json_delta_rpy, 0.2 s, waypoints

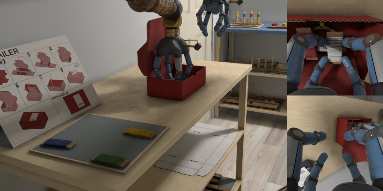R 490 -313 211, -4 57 -82, 66 63 41, 66, tips 0 -43 179, 43 -1 179, 0 43 179, -43 0 179. L 535 3 58, 0 0 -100, -70 71 0, 56, tips 0 38 178, 39 -1 178, 1 -38 178, -37 1 178. Base. Camera -83 1254 485, 49 -81 -33, -86 -51 -5

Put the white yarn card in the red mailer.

{"right": {"position": {"x": -0.3, "y": -0.1, "z": 0.0}, "thumb": {"thumb_x": 0.0, "thumb_y": 0.1, "thumb_z": 0.0}, "index": {"index_x": -0.3, "index_y": -0.1, "index_z": -0.1}, "middle": {"middle_x": 0.0, "middle_y": 0.2, "middle_z": 0.1}, "ring": {"ring_x": 0.1, "ring_y": 0.0, "ring_z": 0.0}}, "left": {"position": {"x": -0.4, "y": 0.5, "z": -11.6}, "rotation": {"roll": -0.1, "pitch": -0.2, "yaw": 0.0}, "grip": 0.21, "thumb": {"thumb_x": 0.0, "thumb_y": -5.9, "thumb_z": -2.0}, "index": {"index_x": -10.0, "index_y": 5.8, "index_z": -4.0}, "middle": {"middle_x": -4.8, "middle_y": 8.0, "middle_z": -3.0}, "ring": {"ring_x": 9.1, "ring_y": -4.8, "ring_z": -3.1}}, "base": {"forward": 0.2, "left": 0.0, "turn_left": 0.0}}
